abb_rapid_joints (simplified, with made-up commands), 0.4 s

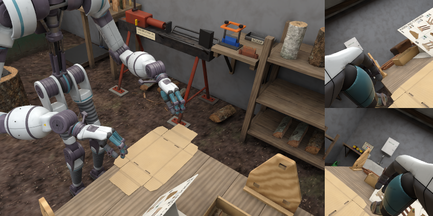R joints 0 32 -14 122 8 -30 21, 588 -181 932, 58 18 -79, 76 23 61, 33, tips 22 31 154, 30 84 155, 6 85 155. L joints -1 25 -8 121 22 -32 2, 594 184 931, 58 -19 -79, -75 25 -61, 33, tips 21 -31 154, 30 -86 154, 6 -85 154. Torso joints 566. Base. Camera 1210 -672 1772, -50 61 -62, 77 64 1
T_ROB_R: MoveAbsJ [-0.4,31.8,-14.0,122.0,8.5,-30.5,20.8], v10, fine, tool0;
T_ROB_R: g_MoveTo 32.8;
T_ROB_R: Set_thumb [21.6,31.3,153.5];
T_ROB_R: Set_index [29.5,84.2,154.7];
T_ROB_R: Set_middle [6.1,84.7,155.0];
T_ROB_L: MoveAbsJ [-1.1,25.0,-8.1,120.9,21.7,-32.0,2.4], v10, fine, tool0;
T_ROB_L: g_MoveTo 33.4;
T_ROB_L: Set_thumb [21.3,-31.5,153.5];
T_ROB_L: Set_index [29.6,-85.5,154.4];
T_ROB_L: Set_middle [6.2,-85.0,154.5];
Set_torso [566.1];
Set_base [0.0,0.0,0.0];

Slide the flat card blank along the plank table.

T_ROB_R: MoveAbsJ [13.2,34.1,-21.8,108.9,16.9,-32.9,18.6], v300, fine, tool0;
T_ROB_R: g_MoveTo 24.8;
T_ROB_R: Set_thumb [21.7,36.1,153.5];
T_ROB_R: Set_index [29.5,79.8,154.6];
T_ROB_R: Set_middle [6.1,79.6,154.4];
T_ROB_L: MoveAbsJ [10.1,22.6,-11.5,108.8,20.8,-38.3,2.5], v300, fine, tool0;
T_ROB_L: g_MoveTo 21.9;
T_ROB_L: Set_thumb [21.3,-37.4,153.4];
T_ROB_L: Set_index [29.6,-80.8,154.4];
T_ROB_L: Set_middle [6.2,-78.8,154.4];
